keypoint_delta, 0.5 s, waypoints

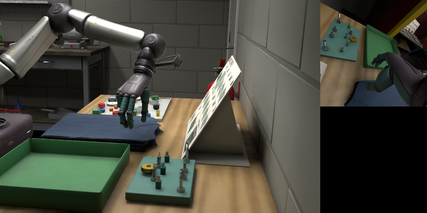R -64 306 1080, 1 100 0, -53 0 -85, 59, tips 15 10 124, 23 84 125, 6 84 125, -10 40 64, -22 40 59. Base. Camera 412, 0 24 97, 100 -2 0

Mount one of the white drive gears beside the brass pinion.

R448505719468500507530499494t500499500i500501500m500500500r500500502l501500501 B500500500
